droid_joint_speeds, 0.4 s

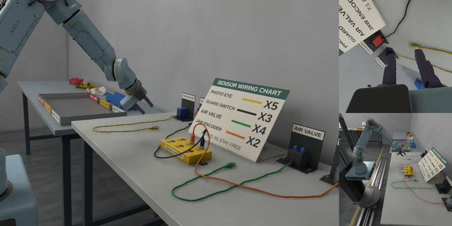R joints -50 35 -37 112 165 4 -35, 629 178 140, 72 -2 -70, -67 26 -70, 32. Torso joints 523. Base. Camera 110 -685 351, 57 79 -23, 82 -57 7

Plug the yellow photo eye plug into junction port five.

[-0.32, 0.29, -0.19, -0.22, 0.00, -0.09, 1.85, 0.55, 0.000, 0.000, 0.000, 0.000]
